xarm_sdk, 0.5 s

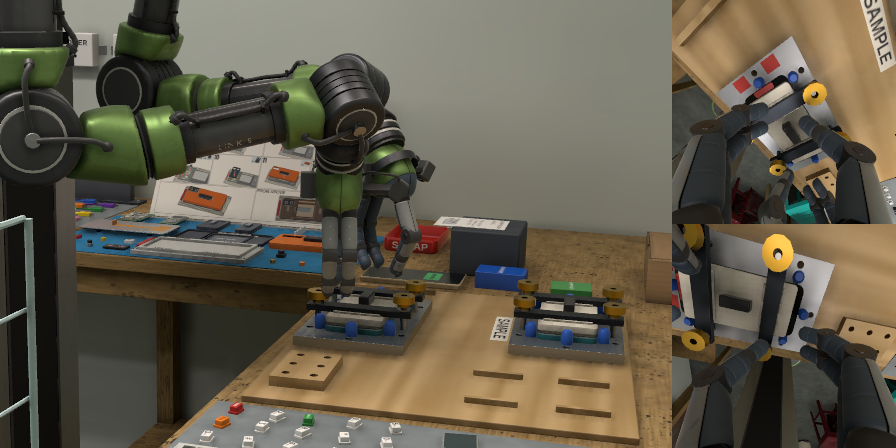R 344 26 85, 0 0 -100, 32 -95 0, 33, tips 0 -26 146, 12 24 146, -12 25 146. L 381 134 87, 0 0 -100, 79 -61 0, 33, tips 0 25 145, 12 -25 146, -12 -25 146. Base. Camera 669 -1224 411, -25 95 -20, 97 26 3
right.set_servo_cartesian([343.5, 26.0, 84.5, -179.8, 0.0, 18.9])
right.set_gripper_position(225)
right.move_thumb(0.0, -25.9, 145.6)
right.move_index(11.5, 24.3, 146.2)
right.move_middle(-11.5, 24.8, 146.1)
left.set_servo_cartesian([380.5, 134.4, 86.9, 179.8, -0.1, 52.3])
left.set_gripper_position(222)
left.move_thumb(0.0, 25.2, 145.2)
left.move_index(11.5, -25.2, 146.3)
left.move_middle(-11.5, -24.7, 146.4)
base.move(0.0, 0.0, 0.0)

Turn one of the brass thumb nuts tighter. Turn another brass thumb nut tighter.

right.set_servo_cartesian([420.9, 50.3, 84.9, -179.9, 0.1, 36.2])
right.set_gripper_position(223)
right.move_thumb(0.0, -25.5, 144.9)
right.move_index(11.5, 24.5, 146.1)
right.move_middle(-11.5, 25.2, 146.0)
left.set_servo_cartesian([315.9, 133.3, 84.5, 179.8, -0.1, 55.9])
left.set_gripper_position(221)
left.move_thumb(0.0, 25.7, 145.1)
left.move_index(11.5, -25.0, 146.4)
left.move_middle(-11.5, -25.2, 146.2)
